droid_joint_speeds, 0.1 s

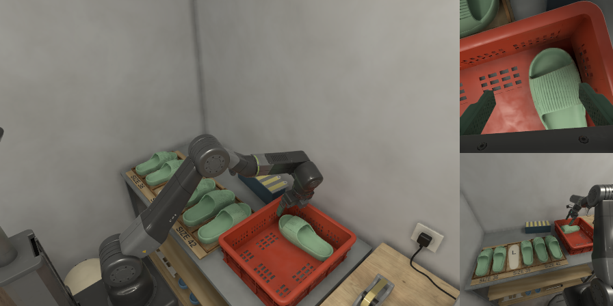R joints 15 54 50 19 79 -97, 689 -153 172, 5 32 -95, 98 -20 -2, 101. Torso joints 486. Base. Camera -20 -688 1034, 51 65 -56, 78 -63 -3

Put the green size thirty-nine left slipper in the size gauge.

[0.27, 0.45, -0.81, -0.03, 0.54, -0.56, 0.05, 0.000, 0.000, 0.000, 0.00]
